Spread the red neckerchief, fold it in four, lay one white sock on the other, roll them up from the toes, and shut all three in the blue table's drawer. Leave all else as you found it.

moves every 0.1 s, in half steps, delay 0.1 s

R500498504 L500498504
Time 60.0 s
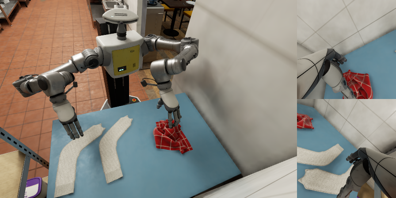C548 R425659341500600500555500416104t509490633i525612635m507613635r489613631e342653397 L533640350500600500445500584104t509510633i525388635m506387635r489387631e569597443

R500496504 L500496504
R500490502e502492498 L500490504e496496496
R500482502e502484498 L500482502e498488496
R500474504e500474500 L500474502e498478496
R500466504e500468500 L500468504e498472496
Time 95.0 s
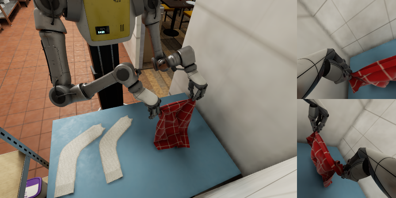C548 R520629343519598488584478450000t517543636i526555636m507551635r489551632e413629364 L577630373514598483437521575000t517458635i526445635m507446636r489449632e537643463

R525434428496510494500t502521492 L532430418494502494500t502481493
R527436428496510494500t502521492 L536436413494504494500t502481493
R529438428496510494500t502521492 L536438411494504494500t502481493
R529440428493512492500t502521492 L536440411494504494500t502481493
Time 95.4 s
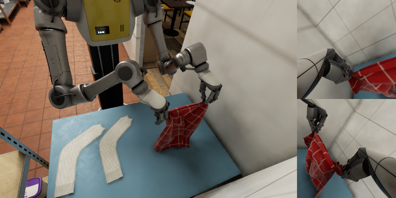C548 R526616327521597485580474445000t517543636i526555636m507551635r489551632e421621356 L585617355516597480440526575000t517458635i526445635m507446636r489449632e546634445

R527438428493512492500t502521492 L536440411494504494500t502481493
R527440426493510492500t502521492e532450464 L536438411494504494500t502481493
R527442428496510494500t502521492 L534440413492504495500t502481493
R525444432496510494500t502521492 L532444418492504495500t502481493
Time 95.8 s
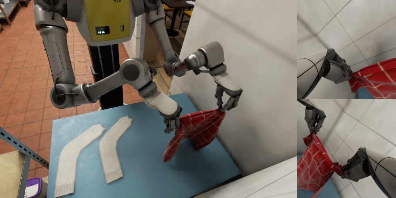C548 R532605313524595480575469441000t517543636i526555636m507551635r489551632e428611349 L592606338518596477442529576000t517458635i526445635m507446636r489449632e552622430

R520452444496508494500t502521492 L527454432t502481493
R515462457496506494500t502521492 L520464448496502496500t502481493
R508476475t502521492 L512478471t502481493
Rt502521492 L503490490t502481493
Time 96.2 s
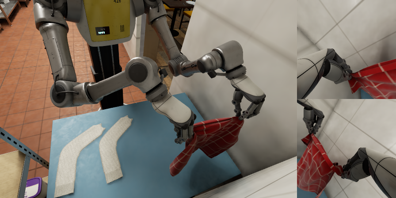C548 R537596301526594478571466438000t517543636i526555636m507551635r489551632e433604346 L598597324520594474444533576000t517458635i526445635m507446636r489449632e555613422

Rt502521492 L498498502498500498500t502481493
R496498502t502521492 Lt502481493
Rt502521492 Lt502481493
Rt502521492 L498498500t502481493
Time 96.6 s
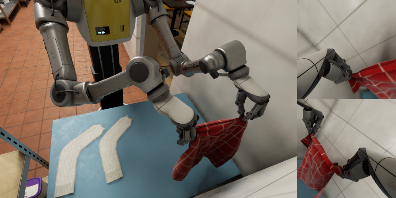C548 R537596301526594477570465438000t517543636i526555636m507551635r489551632e433604346 L598597324520594473444534576000t517458635i526445635m507446636r489449632e555613422

Rt502521492 Lt502481493
Rt502521492 Lt502481493
Rt502521492 Lt502481493
Rt502521492 Lt502481493
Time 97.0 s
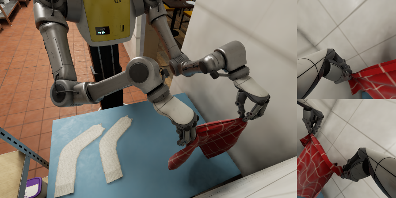C548 R537596301526594477570465438000t517543636i526555636m507551635r489551632e433604346 L598597324520594473444534576000t517458635i526445635m507446636r489449632e555613422

Rt502521492 Lt502481493
Rt502521492 Lt502481493
Rt502521492 Lt502481493
Rt502521492 Lt502481493
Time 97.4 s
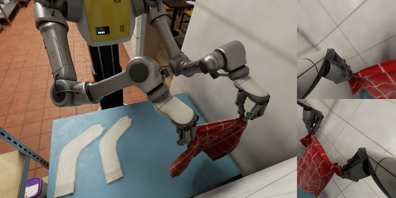C548 R537596301526594477570465438000t517543636i526555636m507551635r489551632e433604346 L598597324520594473444534576000t517458635i526445635m507446636r489449632e555613422

Rt502521492 Lt502481493
Rt502521492 Lt502481493
Rt502521492 Lt502481493
Rt502521492 Lt502481493
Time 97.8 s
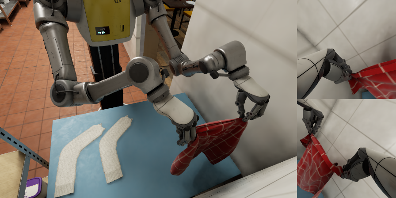C548 R537596301526594477570465438000t517543636i526555636m507551635r489551632e433604346 L598597324520594473444534576000t517458635i526445635m507446636r489449632e555613422

Rt502521492 Lt502481493
Rt502521492 Lt502481493
Rt502521492 Lt502481493
Rt502521492 Lt502481493
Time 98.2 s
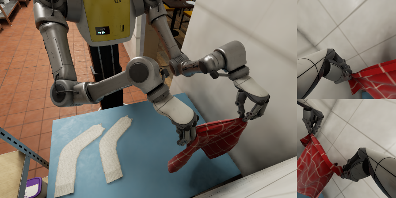C548 R537596301526594477570465438000t517543636i526555636m507551635r489551632e433604346 L598597324520594473444534576000t517458635i526445635m507446636r489449632e555613422

Rt502521492 Lt502481493
Rt502521492 Lt502481493
Rt502521492 Lt502481493
Rt502521492 Lt502481493
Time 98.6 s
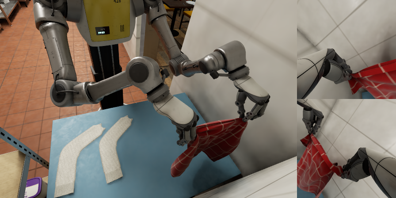C548 R537596301526594477570465438000t517543636i526555636m507551635r489551632e433604346 L598597324520594473444534576000t517458635i526445635m507446636r489449632e555613422

Rt502521492 Lt502481493
Rt502521492 Lt502481493
Rt502521492 Lt502481493
Rt502521492 Lt502481493
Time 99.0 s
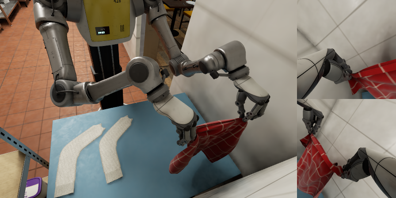C548 R537596301526594477570465438000t517543636i526555636m507551635r489551632e433604346 L598597324520594473444534576000t517458635i526445635m507446636r489449632e555613422

Rt502521492 Lt502481493
Rt502521492 Lt502481493
Rt502521492 Lt502481493
Rt502521492 Lt502481493
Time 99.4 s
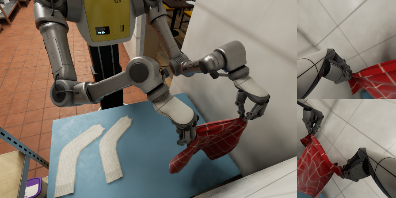C548 R537596301526594477570465438000t517543636i526555636m507551635r489551632e433604346 L598597324520594473444534576000t517458635i526445635m507446636r489449632e555613422

Rt502521492 Lt502481493
Rt502521492 Lt502481493
Rt502521492 Lt502481493
Rt502521492 Lt502481493
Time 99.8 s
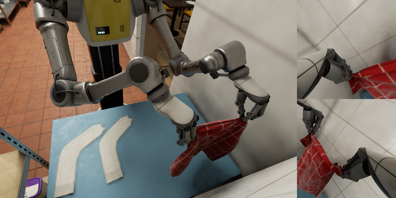C548 R537596301526594477570465438000t517543636i526555636m507551635r489551632e433604346 L598597324520594473444534576000t517458635i526445635m507446636r489449632e555613422

Rt502521492 Lt502481493
Rt502521492 Lt502481493
Rt502521492 Lt502481493
Rt502521492 Lt502481493
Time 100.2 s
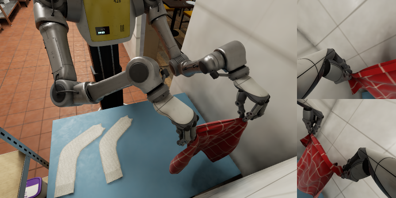C548 R537596301526594477570465438000t517543636i526555636m507551635r489551632e433604346 L598597324520594473444534576000t517458635i526445635m507446636r489449632e555613422

Rt502521492 Lt502481493
Rt502521492 Lt502481493
Rt502521492 Lt502481493
Rt502521492 Lt502481493
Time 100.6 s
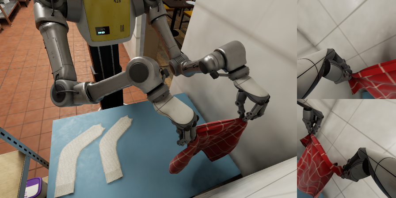C548 R537596301526594477570465438000t517543636i526555636m507551635r489551632e433604346 L598597324520594473444534576000t517458635i526445635m507446636r489449632e555613422

Rt502521492 Lt502481493
Rt502521492 Lt502481493
Rt502521492 Lt502481493
Rt502521492 Lt502481493
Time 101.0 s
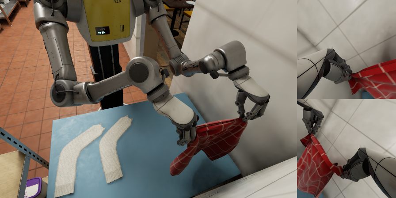C548 R537596301526594477570465438000t517543636i526555636m507551635r489551632e433604346 L598597324520594473444534576000t517458635i526445635m507446636r489449632e555613422

Rt502521492 Lt502481493
Rt502521492 Lt502481493
Rt502521492 Lt502481493
Rt502521492 Lt502481493
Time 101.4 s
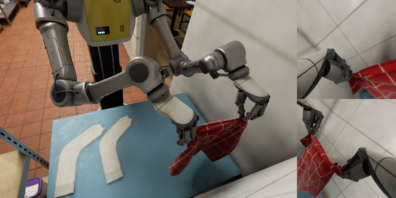C548 R537596301526594477570465438000t517543636i526555636m507551635r489551632e433604346 L598597324520594473444534576000t517458635i526445635m507446636r489449632e555613422

Rt502521492 Lt502481493
Rt502521492 Lt502481493
R494498502t502521492 L494498500t502481493
R476510494500506500500t502521492 L476508494498498500500t502481493
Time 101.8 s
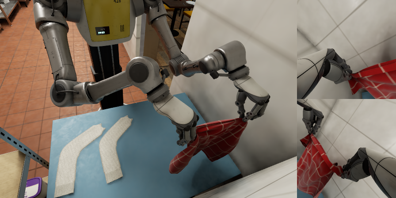C548 R536596301526594477570465438000t517543636i526555636m507551635r489551632e433605346 L598597324520594473444534576000t517458635i526445635m507446636r489449632e555613422

R457526487500510500500t502521492 L455520487498494500500t502481493
R460540499500510502500t502521492 L458534501500494500500t502481493
R478548524502508502500t502521492 L476542524502496500500t502481493
R501548550504504504500t502521492 L499546550504498502500t502481493e501534542
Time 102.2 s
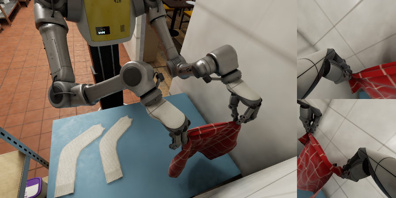C548 R530602300524594476567466434000t517543636i526555636m507551635r489551632e428611349 L592602323521594473442534574000t517458635i526445635m507446636r489449632e550619423

R517544567504502504500t502521492 L517544567504500504500t502481493
R522538579504500506500t502521492 L524540581504500506500t502481493
R518540585505500508500t502521492e511516519 L518540585507500508500t502481493
R514538585507500508500t502521492e504504506 L514538585508500505500t502481493
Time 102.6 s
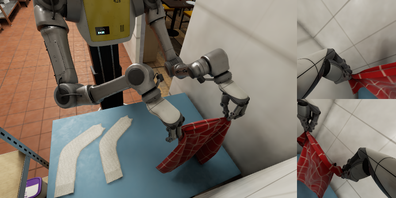C548 R533611314521595479567470432000t517543636i526555636m507551635r489551632e430617355 L594612337519595476440531574000t517458635i526445635m507446636r489449632e551626435

R508542584508500505500t502521492e505508510 L508542584508500505500t502481493
R498552582511500507500t502521492e494508506 L498550582511500507500t502481493
R488562581511500511500t502521492e489514509 L488562581513500509500t502481493
R477570578511500511500t502521492e485526521 L477570576515500511500t502481493
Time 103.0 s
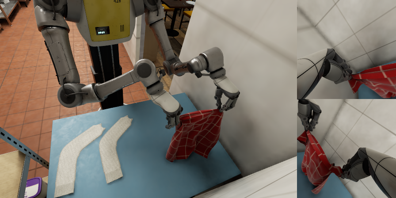C548 R534622331516597483568477430000t517543636i526555636m507551635r489551632e429619356 L595622354514597482439523576000t517458635i526445635m507446636r489449632e550634449

R469578576513498513500t502521492 L469578574515500511500t502481493
R467580574515498513500t502521492 L467578574515500511500t502481493
R467580572515500513500t502521492e475522516 L467580574515500511500t502481493
R467580572513500513500t502521492e475516510 L467580572515500511500t502481493
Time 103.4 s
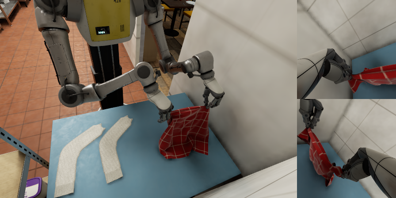C548 R528640349506600493570491429000t517544635i526555636m507551635r489551632e425626363 L589640372506600492438510578000t517458635i526445635m507446636r489449632e543641463

R467580570513500513500t502520492e477522522 L467582572515500511500t502481493
R467580574513500513500t502520492e481532537 L467582572515500511500t502481493
R467580574513500511500t502520492e481534541 L467580572515500511500t502481493
R467580574513500511500t502521493e481534543 L467580574513500511500t502481493
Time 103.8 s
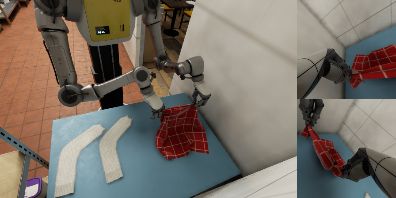C548 R521657364498600502570503429000t517543635i526555636m507551635r489551632e420632369 L582657387498600502438497578000t517458635i526445635m507446636r489449632e535645477

R467578572513500513500t502521493e483532543 L467578572513500511500t502481493
R467572570511500511500t502521493e483528541 L467570570513500509500t502481493
R469562568509500507500t502520492e481524539 L467562566511500507500t502481493
R467552566506500506500t502520492e479522538 L467554566509500507500t502481493
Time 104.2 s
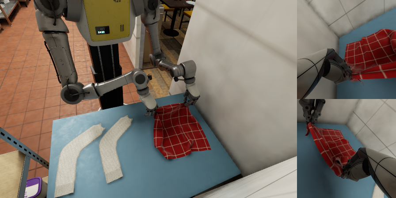C548 R514672379490599509569514429000t517544636i527555636m507551635r489551632e416638378 L575673402492599510438487577000t517458635i526445635m507446636r489449632e527648490

R466548564506500506500t502520492 L467548566506500506500t502481493
R466546564506500506500t502520492 L466544564506500504500t502481493
R466544564504500504500t502520492 L466544562504500504500t502481493
R470544556t502520493 L472544554t502481493
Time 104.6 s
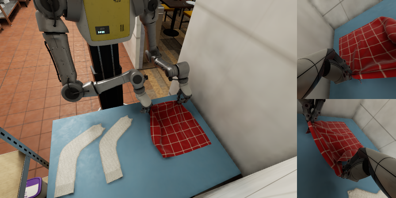C548 R508681391487598513569518430000t517544635i527555636m507551635r489551632e411643387 L570681414489598514439482577000t517458635i526445635m507446636r489449632e518647502

R477544540500500498500t502520493 L477544542498500498500t502481493
R485544519493500492500t502520493e475506512 L485544521493500492500t502481493
R492544505489500489500t502520492 L492542505487500491500t502481493
R496530498491500491500t502520492 L498526498489500493500t502481493
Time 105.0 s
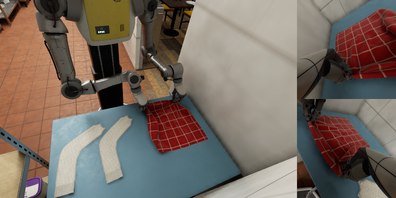C548 R505690398490599510569514429000t517544635i527555636m507551635r489551632e406645391 L566691421491599511438485577000t517458635i526445635m507446636r489449632e511646510

Rt502520492 L498510500t502481493
Rt502520493 Lt502481493
Rt502520493 Lt502481493
Rt502520493 Lt502481493
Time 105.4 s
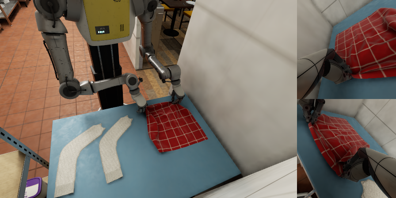C548 R505693398492599508569511429000t517544635i527555636m507551635r489551632e405645391 L566693420493599508438489578000t517458635i526445635m507446636r489449632e509646511

Rt502520492 Lt502481493
Rt502520492 Lt502481493
R498502500496500496500t502520492 L498502500498500496500t502481493
R498508502491500493500t502520493 L498508500491500493500t502481493e497496518
R496512502489500491500t502520493 L496512500489500491500t502481493e498492528
R496512502491500491500t502520493 L496514502489500491500t502481493e496492526
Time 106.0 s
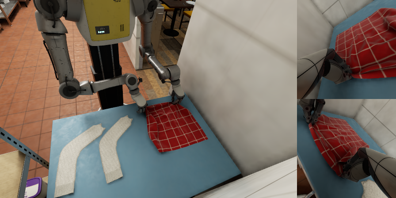C548 R505695397496600503570505428000t517544635i527555636m507551635r489551632e403646392 L566694420497600504438495578000t517457635i526445636m507445636r489449632e509645514

R496508502493500492500t502520492 L496512502491500493500t502481493e493494519
Rt502520492 Lt502481493
R498506500t502520492 L498510500498500500500t502481493
Rt502520493 Lt502481493
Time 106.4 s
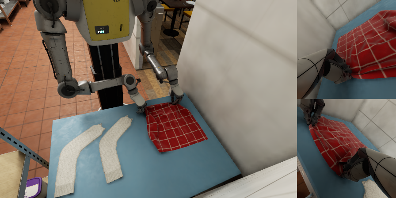C548 R505695397500600500570500428000t517544635i527555636m507551635r489551632e402646392 L566695420500600500438501578000t517457635i526445636m507445636r489449632e508645516

Rt502520493 L498510502t502481493
Rt502520493 Lt502481493
Rt502516495i497492497m500499499r500503500 Lt501485495i497506498m499503498r500496500
R496506502t499497499i500510502m500513502r499516502 L496510504t499503499i500491501m500488500r499484502
Rt496477500i499526501m501532502r500535502 Lt496523499i499474500m500475500r500468501
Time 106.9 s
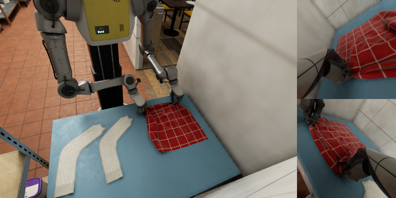C548 R505695398500600500570500429000t517544635i526558637m507557636r488561633e402646392 L566695420500600499438501578001t517457634i526441636m506440636r488439633e508645516

R494506504t495469499i500528500m501531501r500533499 L494508506t495531500i500473500m500471501r500467499
R494506502t495471498i499531498m500523499 Lt496527499i499474499m500477499
R494506502t497482498i499524497m499516498 L496506506i498476498m500479498
R494506502t499495499i498518496m498515498 L496506504i498481498m500484498
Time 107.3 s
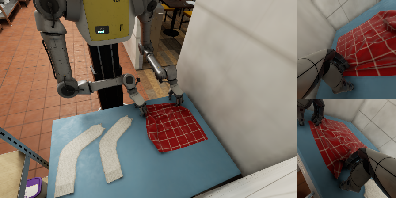C548 R504696399500600500570500428057t512513634i525588635m507584635r489589631e401646393 L565695421500600499438501578057t513486634i524414635m507413635r489412631e507644517

R494502502i499511498m499513499 L494504504t500501500i499486498
R494502504t500501501i500498501m499509500 L494504506i500496500
R494502504i501492503m500500501 L492504507i501507502m499500501
R492502507i501491502m501494501 L492504507t500503501i501510502m500506501
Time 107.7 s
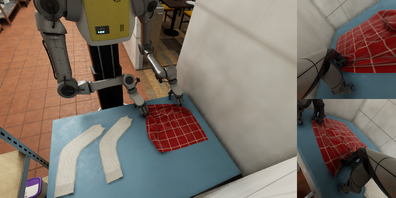C548 R503696399500600500570500428065t513514634i524594635m506597634r489589631e401646393 L565696422500600500438500578066t513484633i524402634m506403634r489411631e507644518

R492504507m501492501 L492504507i501509502m500508502
R492504507t500505499m501501500r500499500 L495504508i501508501m500508501
R492504507t501511499i499494500m500501500r500498500 L495506508t499503500i501506500m500506501
Rt501514498i499492500m500499500r500497500 L494506506i500506500
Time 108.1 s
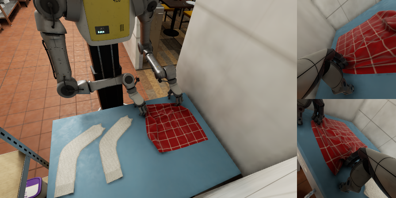C548 R502695400500600500570500428057t513518634i525589635m507593635r489588631e400646394 L564695422500600499438501578060t512487634i525411636m506411635r489411631e506644519

R494504504t500509499i500494500 L494506506m500503500
R492504505t500503500i500495500m500497500r500496500 L495506508
R490504507t498486501i501503500m500498500r500503500 L493506509m500501500
R492504507i500504500 L493506509m501500500
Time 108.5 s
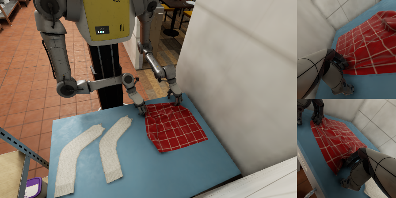C548 R502695401500600500570499428051t514521633i525587635m507589635r489587631e399646395 L563695423501600499438501578059t512488634i525413636m506414635r489411631e505643520

R492504507i500504500 L493506509t500500501i500501499m500499500
R494504506t499492500i500503500 Lt500500501
R494504504t499494500 L494506506t500500501m500498500
R496504504m500499501 Lt500501500i500499501
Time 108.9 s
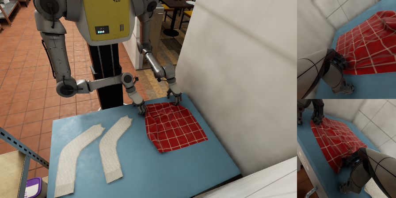C548 R501695401500600500570500428063t512511634i525591635m507590635r489589631e398647395 L563695424500600500438500578056t513485635i525414635m507412635r489411631e504643520

Lt500502499i500498500
Ri500499501m500498501 Li500498501m500499501
R496504502t500501501 Lt500503499i500498500
Rt500503500i500498500
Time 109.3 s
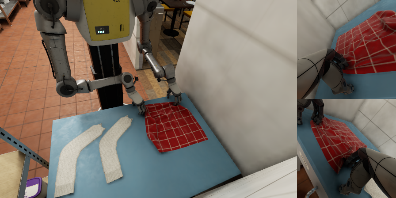C548 R501695402500600499570499428064t512510634i525591636m506590636r489589631e398647395 L562695424500600499438501578060t512488634i525412635m507411635r489411631e504643520

R498488500t501505500i500497499m500496500r500496500 L498490500t501496500i500503500m500503500r500503500
R498460500i500496500m500495500r500495500e505496490 L500462498t500497500i500501500m500501500r500506500
R503436484500504500500t501505500i500495500m500495500e513494481 L509438483t500492500i500504500m500502499r500506500
R509430457500508500500t500502500i500499500m500499500r500497500 L523430462500502500500t500498500i500502500m500503500r500501500
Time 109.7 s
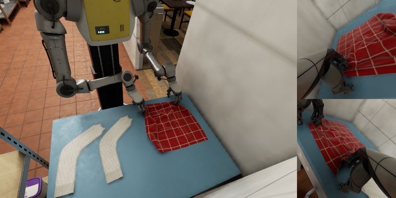C548 R501687399500600500568500427053t513516634i525585636m506584636r489585631e399646393 L564687422500600499438501578053t513483634i525415635m507413635r489417631e506643520

R513442431500512500500t500508499i500495499m500498499r500495500 L538440441t500498500i500501500m500501500r500501500
R516456413500514500500t500502500i500499500r500500501 L551454424500502500500t500493500i500504500m500503500r500504500
R517466405500516500500t500503500i500497500m500498500r500498500e523482460 L556464416500502500500t500499500i500501500r500499500
R517470401500518500500t500498501i500501501m500500501r500502500e525480456 L556468414500504500500t500496500i500503500r500498500
